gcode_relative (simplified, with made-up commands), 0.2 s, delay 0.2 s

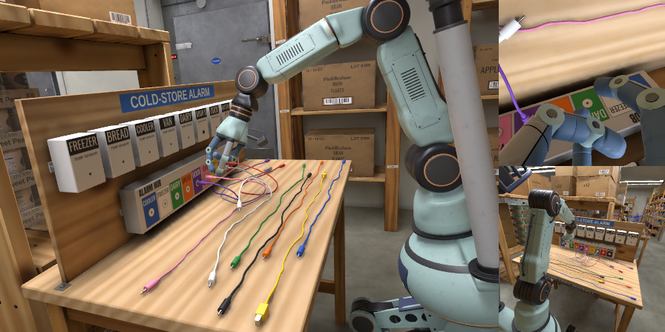R 508 138 135, 34 30 -89, 51 74 44, 33, tips 0 29 103, 19 11 147, -20 11 147. Base. Camera 103 909 371, 37 -89 -26, -93 -36 -8

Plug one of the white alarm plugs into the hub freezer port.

G91 G1 X-6.9 Y-12.7 Z-3.5 A-1.4 B0.7 C7.7 S33.0
